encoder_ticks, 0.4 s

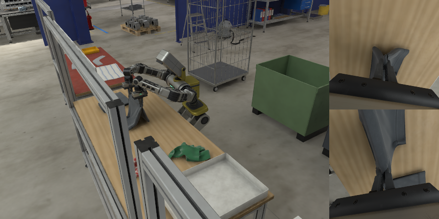R joints 115 10 -89 64 -69 105 -37, 481 -29 987, 0 0 -100, 100 8 0, 7. L joints 121 36 -96 83 -66 105 -36, 461 181 988, 0 0 -100, 100 7 0, 7. Torso joints 232. Base. Camera 926 1888 1977, -31 -80 -51, -92 39 -6
3361,2157,1036,2780,1261,3246,1632,7,3422,2452,960,2996,1293,3244,1636,7,232,0,0,2048

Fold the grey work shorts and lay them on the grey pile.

3362,2161,1030,2788,1264,3241,1635,5,3422,2454,956,3002,1293,3239,1638,5,239,0,0,2048
